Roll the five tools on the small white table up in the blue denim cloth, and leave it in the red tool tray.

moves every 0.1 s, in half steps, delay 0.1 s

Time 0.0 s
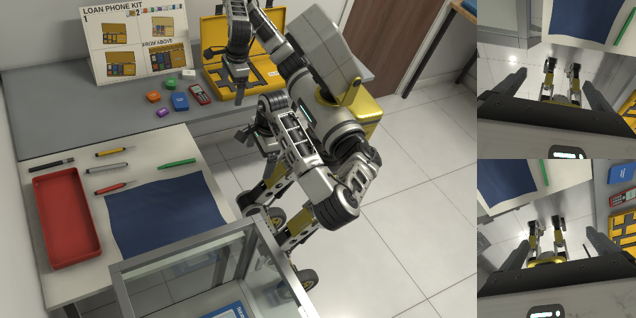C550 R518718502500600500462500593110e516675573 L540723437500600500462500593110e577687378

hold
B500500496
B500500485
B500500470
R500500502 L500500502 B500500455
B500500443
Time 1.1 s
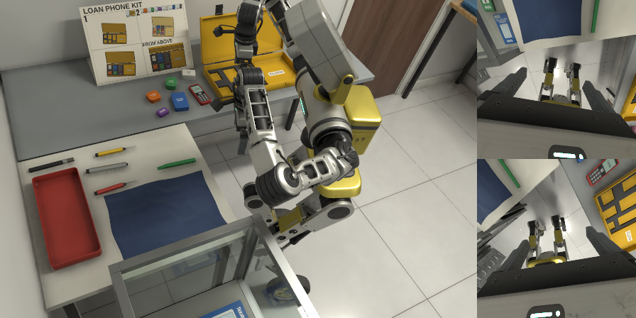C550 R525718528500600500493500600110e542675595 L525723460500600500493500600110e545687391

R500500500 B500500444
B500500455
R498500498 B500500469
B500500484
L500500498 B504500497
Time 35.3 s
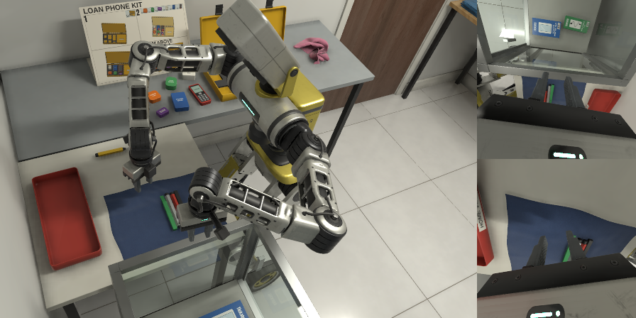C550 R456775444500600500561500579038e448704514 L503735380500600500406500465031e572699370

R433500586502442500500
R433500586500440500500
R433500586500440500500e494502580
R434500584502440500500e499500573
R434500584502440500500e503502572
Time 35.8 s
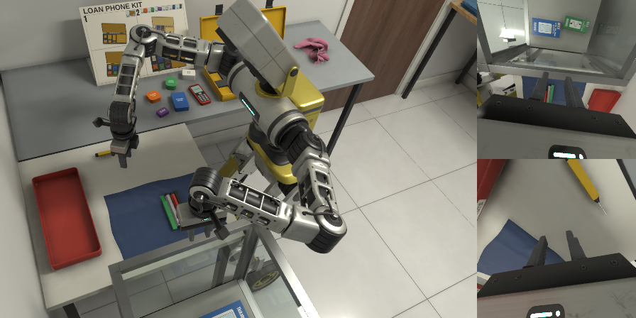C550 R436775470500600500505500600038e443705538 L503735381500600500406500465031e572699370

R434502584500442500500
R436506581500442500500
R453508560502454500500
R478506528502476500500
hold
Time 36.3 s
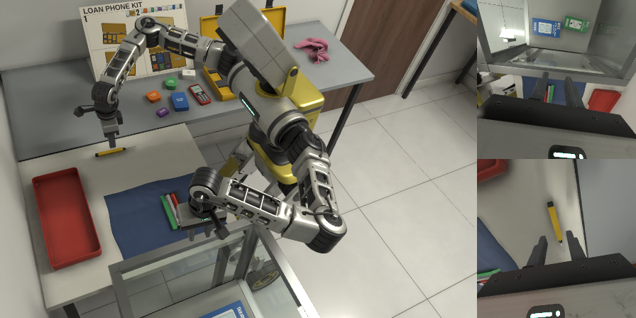C550 R421776489500600500458500591038e445707555 L503735381500600500406500465031e572699370

hold
hold
R500524500
R500548500500498500500
R500556500
R500546498
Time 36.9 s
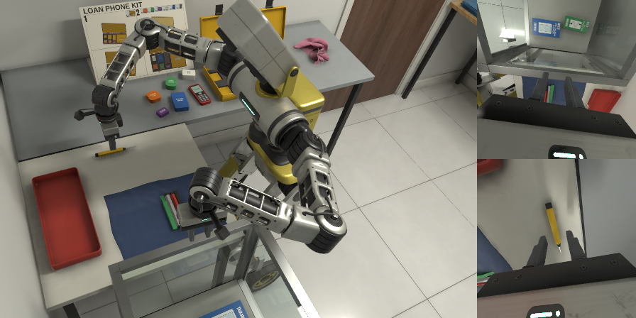C550 R421781489500600500457500590038e445709555 L503735380500600500406500465031e572699370

R500534498
R500522500
R500512500
R500504500
hold
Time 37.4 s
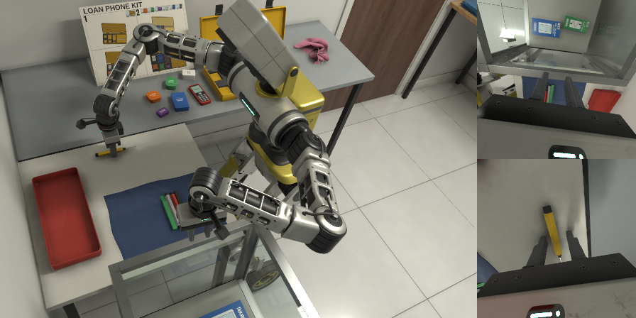C550 R421790489500600500457500590038e444713554 L503735381500600500406500465031e572699370

hold
R500498500500500500470
hold
R500500500
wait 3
R500488500
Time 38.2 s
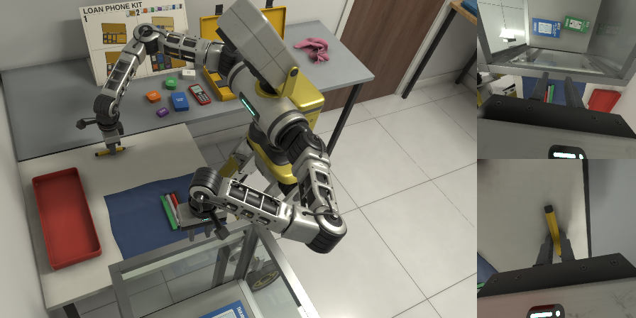C550 R421789489500600500457500590015e444713554 L503735381500600500406500465031e572699370

R500462500
R512444490500514500500e502466500
R532440472500540500500e500466490
R555454450500556500500e497474473
R573480433500560500500
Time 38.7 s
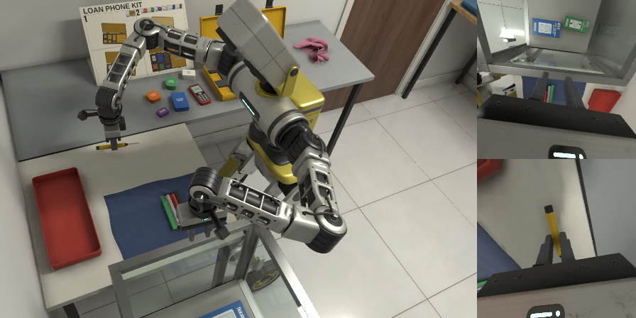C550 R425778485500600500475500597015e444708553 L503735381500600500406500465031e572699370

R585496426500560500500
R587500424500560500500
R587500424500560500500
R588500422498558500500
R588500422498558500500e509492416
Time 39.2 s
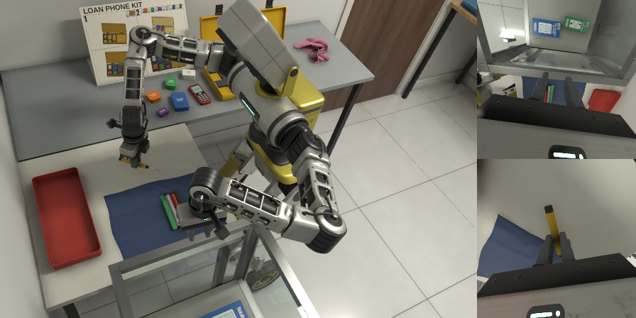C550 R448777465500600501530499596015e443705537 L503735381500600500406500465031e572699370

R587500424498560500500e516490411
R585500424500560500500e523492409
R587500424500560500500
R585504426498560500500
R580510429498560500500
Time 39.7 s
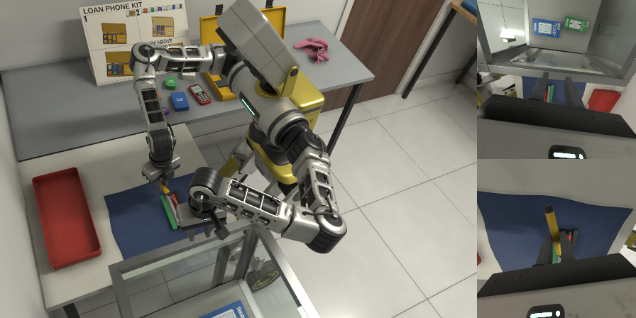C550 R472777444500600501575500566015e449703512 L503735380500600500406500465031e572699370

R560520447500546500500
R530532475500524500500
R505536495
R498530502498500500500
R498518500
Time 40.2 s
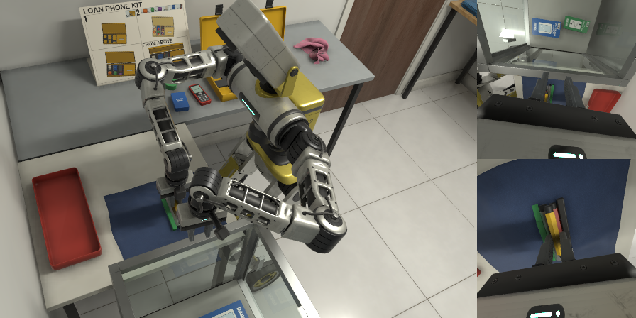C550 R483784435500600500590500543015e455707498 L503735381500600500406500465031e572699370

R500508500
hold
hold
hold
R500500500500500500510
R498500500500500500506
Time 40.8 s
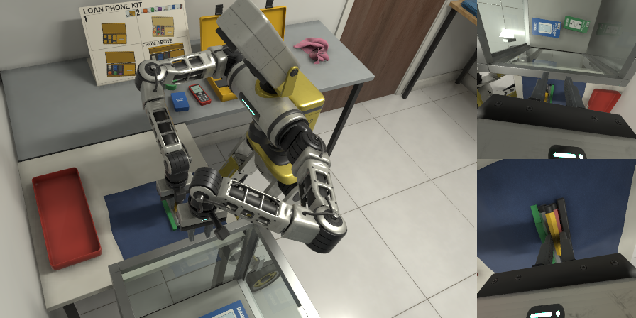C550 R483786435500600500590500543015e455709498 L503735381500600500406500465031e572699370

hold
hold
L492508521
L476522558
R500484500 L467536583
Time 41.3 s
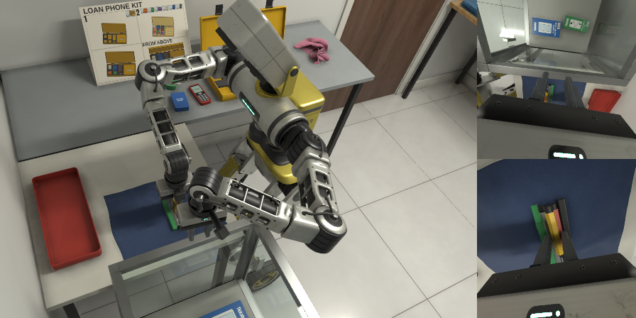C550 R482786435500600500590500543021e455709498 L502736382500600500406500465031e571699370

R500460500 L465544589
R506448520500498500500 L477554583e454502507
R515454554500494500500 L493568572e471506504
R523470584500494500500 L510580559
R528486600500494500500e474470566 L523588548
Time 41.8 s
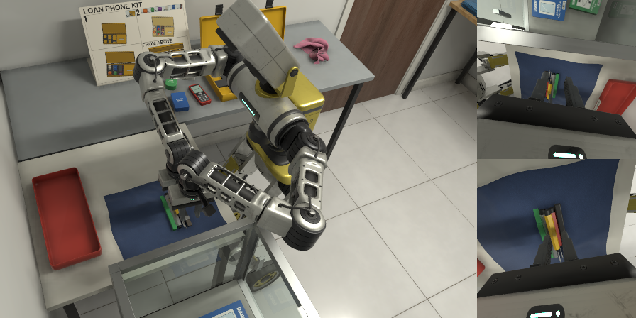C550 R484776441500600500589500545021e453703503 L496749404500600499406500465031e560699371

R530504602500492500500e480482559 L536586542
R528518600502492498500e480492557 L550578543
R522518574502494498500 L561570543
R511508535 L565564540
L552546527
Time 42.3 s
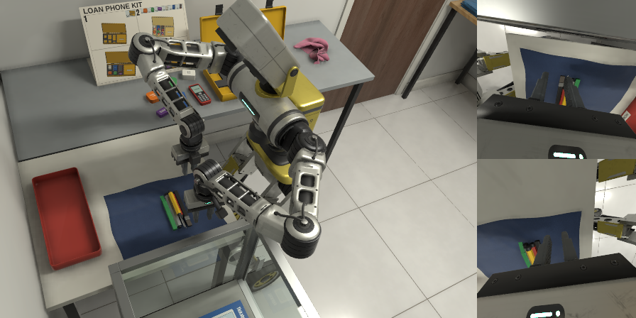C550 R490777464500600500586500550021e448699518 L505769415500600500406500465031e561708370

L524520513
L505504503
hold
hold
hold
hold
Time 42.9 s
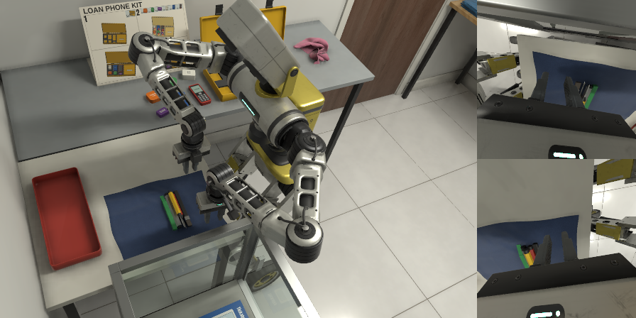C550 R491777466500600500586500551021e447699519 L513777420500600500406500465031e563711369

L498500498
hold
hold
hold
R513514507500500500511 L526526512
R528526514 L547550522
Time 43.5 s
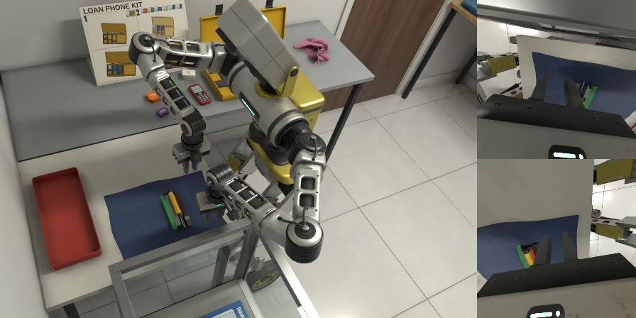C550 R491778466500600500586500551023e447699518 L513778420499600500406499465031e564711369

R534530515 L535556517
R530532514 L511548506
R518538510 L500534500
R507542504 L498518500
R500532500 L496508497
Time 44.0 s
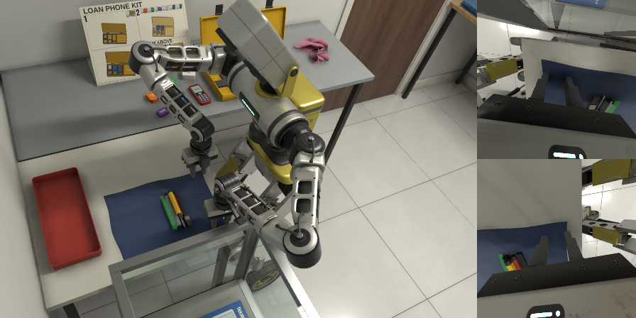C550 R498787470500600500586500551032e448703514 L520790423500600500406500465031e565717369

R498520500 L491506496
R495508497
R491506496 L495506497
R491506496
hold
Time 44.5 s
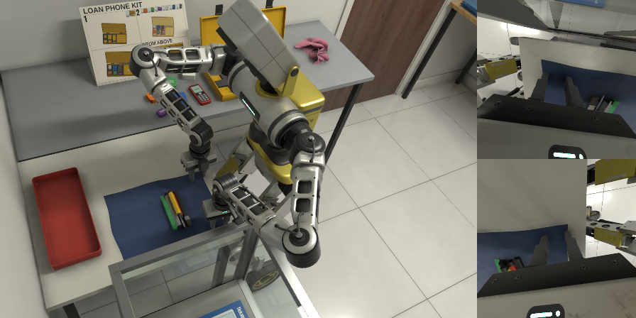C550 R497790469500600500586500551032e448706513 L519790423500600500406500465032e564717369

hold
hold
R496506499500500500490 L496506497500500500490
R496506499500500500490 L496506497500500500490
R496506499500500500490 L498506498500500502490
R498506500500500502490 L498506498500500502490
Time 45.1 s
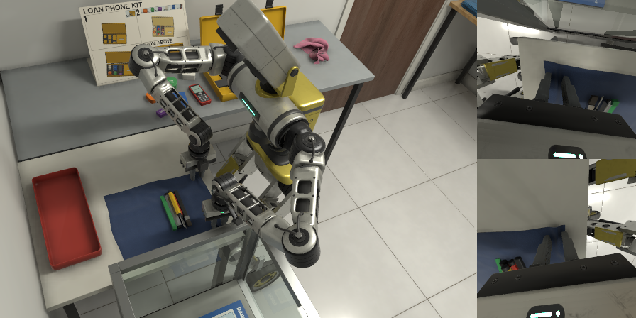C550 R497790469500600500586500551022e448706514 L518790423501600500406501465022e564718369

R498506500500500500493 L500506498500500500493
R498506500500500500494 L500506498500500500494
L500506498
Le496494501
hold
